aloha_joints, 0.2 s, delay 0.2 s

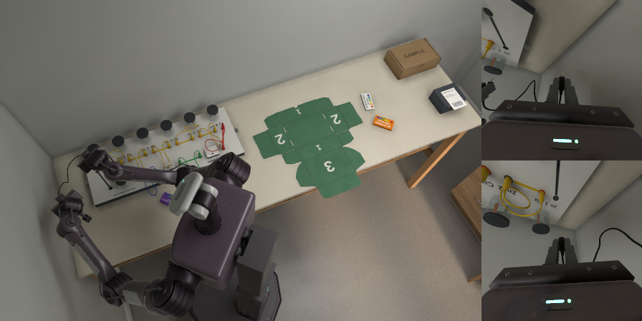R joints 38 0 -24 72 32 -72 5, 732 -154 1044, 62 -17 -77, 26 97 0, 11. L joints 46 9 -31 71 -41 -61 58, 720 46 1043, 62 -17 -77, 26 97 0, 10. Torso joints 837. Base. Camera -183 336 2612, 18 -42 -89, -92 -38 0
[0.805, 0.150, -0.546, 1.235, -0.721, -1.059, 1.007, 0.10, 0.663, 0.003, -0.411, 1.263, 0.554, -1.264, 0.086, 0.10, 0.837, 0.000, 0.000, 0.000]

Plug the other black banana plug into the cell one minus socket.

[0.809, 0.151, -0.545, 1.221, -0.717, -1.051, 1.001, 0.00, 0.671, -0.003, -0.410, 1.245, 0.550, -1.257, 0.089, 0.00, 0.837, -0.001, -0.002, -0.002]
